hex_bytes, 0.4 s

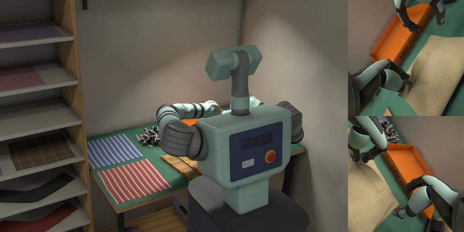R 293 933 1788, 9 99 -6, -68 11 73, 51, tips 12 7 104, 18 71 105, 4 71 105. L 185 963 1697, 5 98 -20, 27 -21 -94, 0, tips 12 -33 105, 19 -41 105, 4 -37 105. Base. Camera 1013, 1 44 90, 100 -2 0

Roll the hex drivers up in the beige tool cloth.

7FC7FC7FD8008008005DD80080080080080080080080080082588476F876804819FFF800800800800800800800800800800800800
